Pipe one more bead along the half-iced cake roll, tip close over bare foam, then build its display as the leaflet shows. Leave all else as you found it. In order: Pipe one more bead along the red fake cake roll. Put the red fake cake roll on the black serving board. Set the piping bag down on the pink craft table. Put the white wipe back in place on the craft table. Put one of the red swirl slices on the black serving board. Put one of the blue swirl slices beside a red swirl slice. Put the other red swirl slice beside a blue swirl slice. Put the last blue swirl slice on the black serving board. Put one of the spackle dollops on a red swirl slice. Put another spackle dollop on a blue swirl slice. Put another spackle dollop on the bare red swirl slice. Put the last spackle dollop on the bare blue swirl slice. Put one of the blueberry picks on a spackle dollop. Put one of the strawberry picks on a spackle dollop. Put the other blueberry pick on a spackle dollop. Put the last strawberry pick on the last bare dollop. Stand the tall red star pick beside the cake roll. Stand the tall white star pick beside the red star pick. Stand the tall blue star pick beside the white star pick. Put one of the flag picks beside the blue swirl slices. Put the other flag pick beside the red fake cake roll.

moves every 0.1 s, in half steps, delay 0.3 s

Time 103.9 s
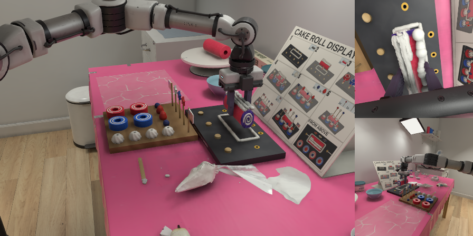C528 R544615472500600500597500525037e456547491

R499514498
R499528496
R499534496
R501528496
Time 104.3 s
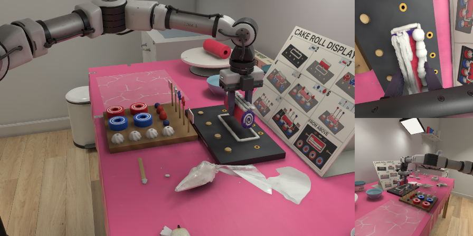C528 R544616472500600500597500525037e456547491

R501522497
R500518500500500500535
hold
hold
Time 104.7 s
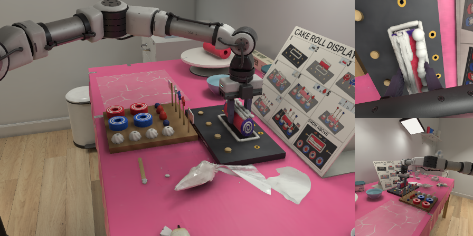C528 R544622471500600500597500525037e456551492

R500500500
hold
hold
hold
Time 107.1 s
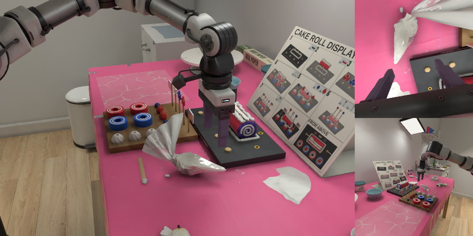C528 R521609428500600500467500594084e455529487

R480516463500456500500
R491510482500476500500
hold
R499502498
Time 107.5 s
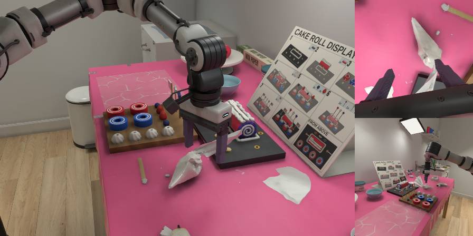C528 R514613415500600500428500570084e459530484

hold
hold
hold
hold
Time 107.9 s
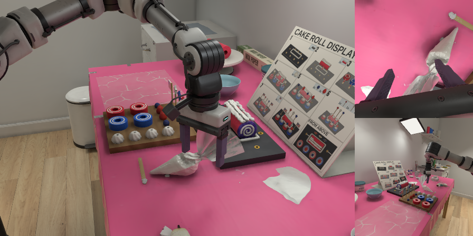C528 R513613413500600500423500564084e460530482

hold
hold
hold
hold
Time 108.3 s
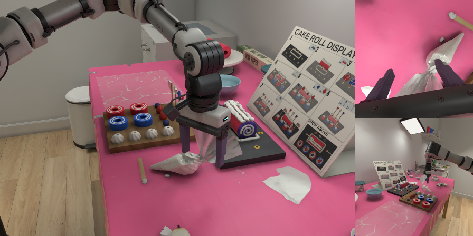C528 R513614413500600500424500565084e460530482

R498502505500512500497
R493504511500526500500e493500509
R485506518500544500500e485502518
R482508521500556500500e484508521
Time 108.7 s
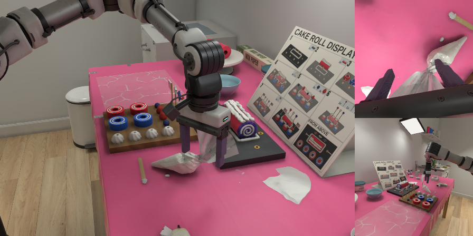C528 R513614414500600500424500565084e460530482

R482510526500564500500e482514526
R482510526500566500500e480514526
R480510526500564500500e479512525
R479510525501564502500e479512525
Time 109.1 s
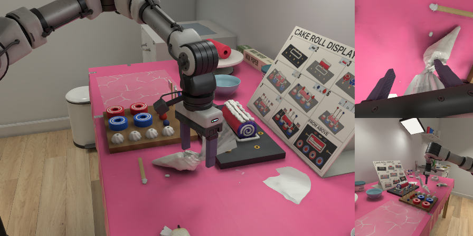C528 R511615417500600500444500583081e457531486

R480510526502564499500e480512522
R482510526502562499500e480512522
R484508521500550500500e483508517
R490506514501536502500
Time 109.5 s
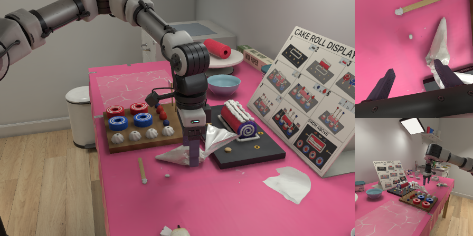C528 R507617422500600500492500600081e453534491

R494502506501518502500
R499500503500506500500
R500500500
hold
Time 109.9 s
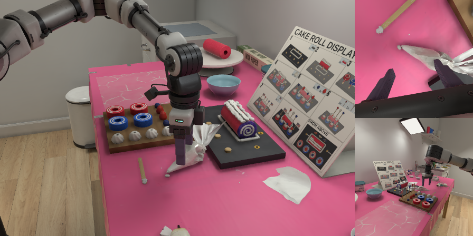C528 R504619426500600500524500597081e450536494

hold
R502498506500486500497
R504498511500470500500
R509496518500450500500e492490503
R513496523500434500500e494486500
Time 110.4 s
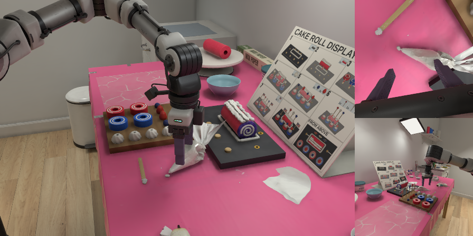C528 R504619426500600500525500597081e449536495

R514494527500426500497e491486503
R513492529500424500500e489486504
R513492529500424500500e489486504
R514496527500424500500e491488503
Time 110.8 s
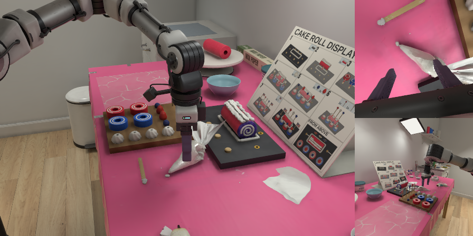C528 R505618429500600500493500600078e448534495

R513506523500432500500e494492502
R509522520500444500500e500502500
R505550513500468500500e507520502
R501570504500488500500e513534502
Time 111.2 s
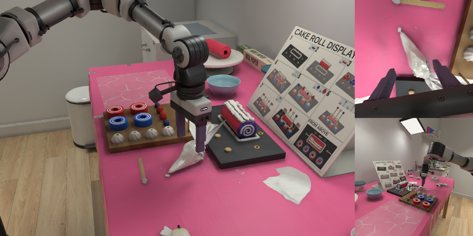C528 R508617435500600500443500582076e446532496

R500566500e516534498
R500546500500500500497e512526498
R500522500e504512501
hold
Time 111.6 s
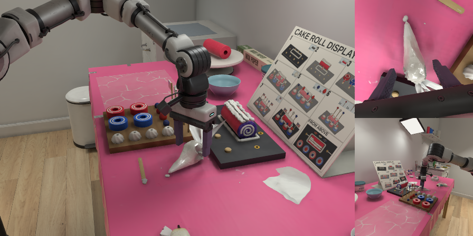C528 R509625438500600500424500565076e447535496

hold
R500500500500500500497
hold
R500500500500500500497
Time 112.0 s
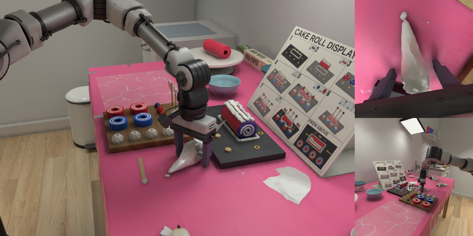C528 R509631438500600500424500565073e449538496

hold
R500500500500500500497
hold
R500500500500500500497
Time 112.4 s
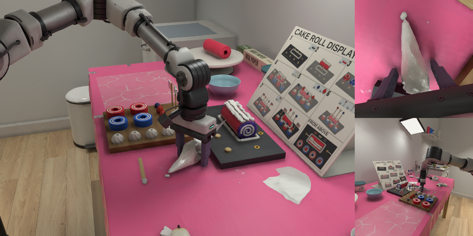C528 R509632438500600500424500565067e449538496

hold
R500500500500500500497
hold
R500500500500500500497
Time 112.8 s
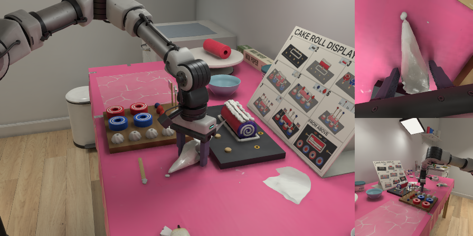C528 R509632438500600500424500565061e449538496

hold
R500500500500500500497
hold
R500500500500500500497
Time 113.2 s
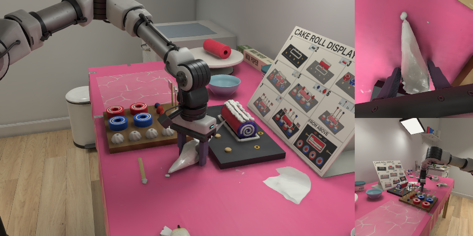C528 R509632438500600500424500565055e449538496

hold
R500500500500500500497
hold
R500500500500500500497
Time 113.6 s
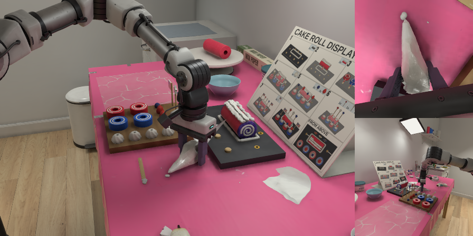C528 R509632438500600500424500565049e449538496

hold
R500500500500500500497
hold
R500500500500500500497
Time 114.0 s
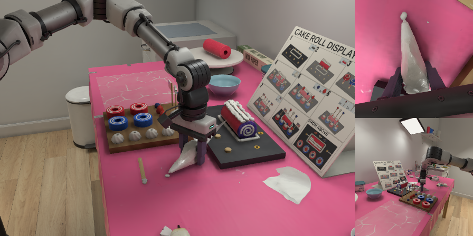C528 R509631438500600500424500565044e449538496

hold
R500500500500500500497
hold
R500500500500500500497
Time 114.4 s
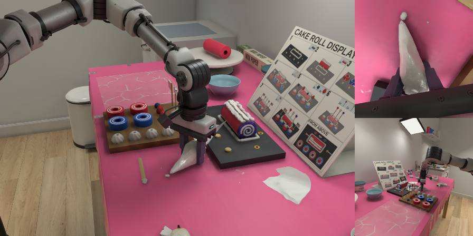C528 R509631438500600500424500565039e449538496

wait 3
R500496483500506500500
R502492465500514500500
R502488452500518500497
R500486453500520500500
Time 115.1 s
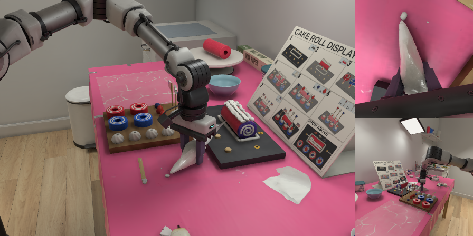C528 R509631438500600500424500565036e449538496

R494486460500528500500e515492484
R489488464500538500500e514492484
R483488464500548500500e510492488
R479486461500554500500e509496490
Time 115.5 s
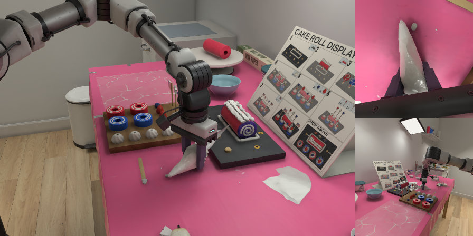C528 R509629430500600500431500573036e453538493

R478486457500558500500e512496487
R474482441500572500500e518498481
R474484429498576501500e523500477
R476484423496578501500e528506473
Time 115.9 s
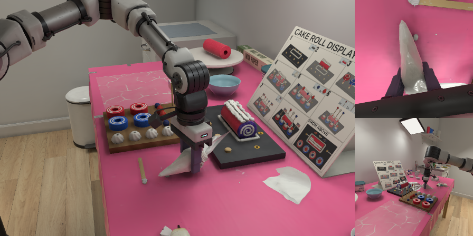C528 R507628424500600500451500587034e455537491

R485490429496570501500e530506470
R495496451500558500500
R502502465502556499500
R504500469502556499500
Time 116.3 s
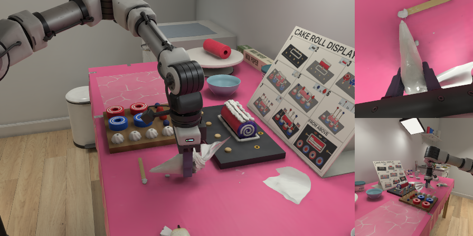C528 R504626418500600501487499599034e458537488

R504500471500556500500e520508478
R504502471500556500500e518506479
R508504482500554500500e514508484
R511506494502552499500e508510493
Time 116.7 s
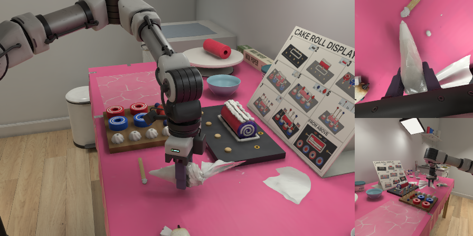C528 R503625406500600500536500593034e463539482

R510506505500542500500e502508499
R507506508500530500500
R505504507500514500500
hold
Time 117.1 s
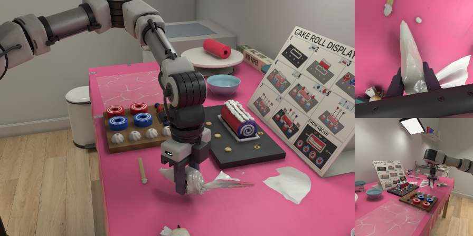C528 R505625402500600500569500573034e466541480

hold
hold
R505480490500502500500
R508460482
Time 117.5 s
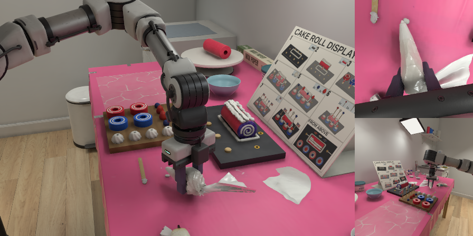C528 R506626403500600500578500563034e465542480

R513438472500504500500
R514430467500504500500e508464476
R515428465500504500500
R516436469500504500500
R514448474
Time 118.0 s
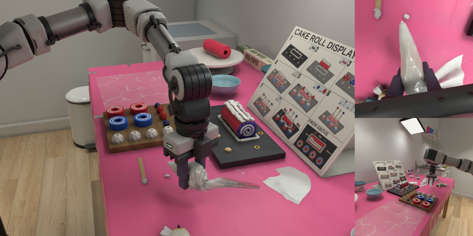C528 R507619400500600500579500562034e466539478

R513458478
R512464481
R513468483e506482481
R510478488
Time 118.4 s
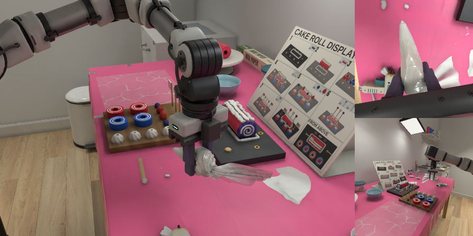C528 R510606394500600500580500559034e468534473

hold
R498510507
R493526517
R489534521
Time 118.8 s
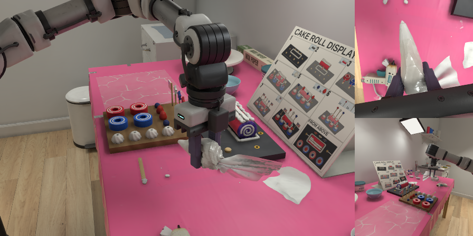C528 R513600390500600500580500560034e470531469

R488536519
R488542519
R487552522e493516517
R485558523
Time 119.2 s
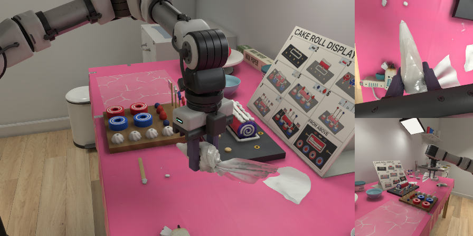C528 R512604393500600500580500560034e469533472

R484560525
R485562524
R485562524e493524517
R488554519
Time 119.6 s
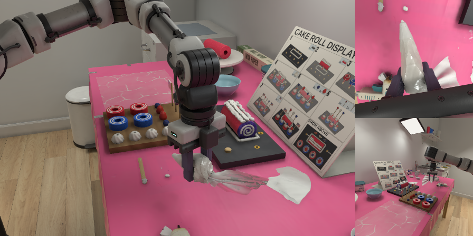C528 R509614397500600500580500560034e468537475

R490542514
R493532509
R496526506500500500530
R499514503
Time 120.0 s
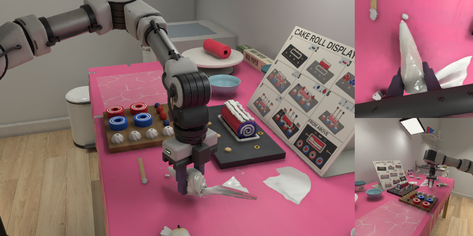C528 R506626401500600500580500560034e466542479

hold
hold
hold
hold
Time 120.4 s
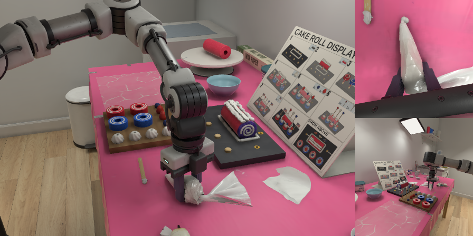C528 R505632403500600500580500560040e466545480

hold
hold
hold
hold
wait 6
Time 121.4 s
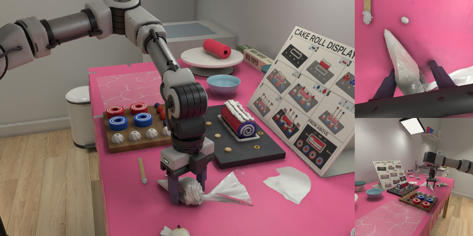C528 R505632403500600500580500560064e466545480

R498500501500500500512
R496500499500500500524
R495500498
R494500496500500500536
R494500494
hold
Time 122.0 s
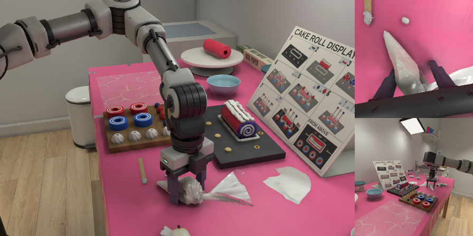C528 R504632403500600500580500560064e466545480

R497500497
hold
hold
hold
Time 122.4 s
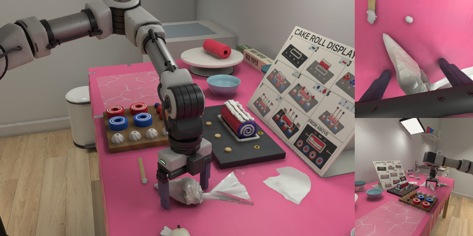C528 R503632402500600500580500560100e466545480

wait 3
R500480500
R500456500e494468500
R500434500
R500424500
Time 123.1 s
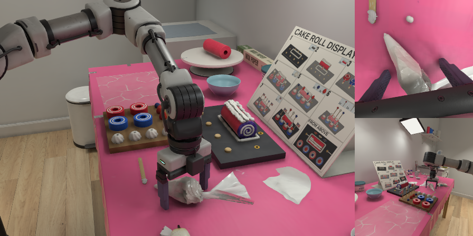C528 R503632402500600500580500560100e466545480

R502418499
R506418500500498500497e487458500
R527428505500490500500
R555444510500478500500
